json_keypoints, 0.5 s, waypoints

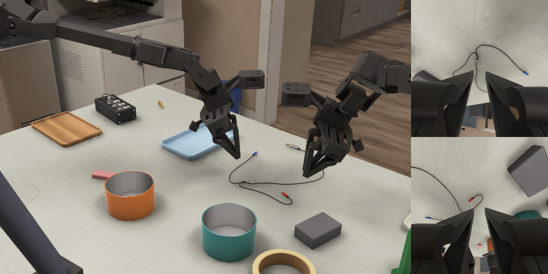R 444 -139 80, -13 39 -91, -91 -42 -4, 16. L 445 9 70, 20 -42 -89, 82 57 -8, 18. Camera -248 -401 512, 73 51 -45, 57 -82 0
{"right": {"points": [460.1, -185.6, 189.6, 460.6, -131.7, 80.8, 427.7, -146.8, 79.3]}, "left": {"points": [421.0, 59.0, 176.3, 460.4, 19.3, 68.5, 429.5, -2.1, 71.6]}}

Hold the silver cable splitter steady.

{"right": {"points": [459.1, -213.5, 188.7, 455.7, -155.1, 82.4, 422.8, -168.7, 81.9]}, "left": {"points": [424.7, 45.1, 161.2, 464.1, 5.4, 53.4, 433.2, -16.0, 56.6]}}
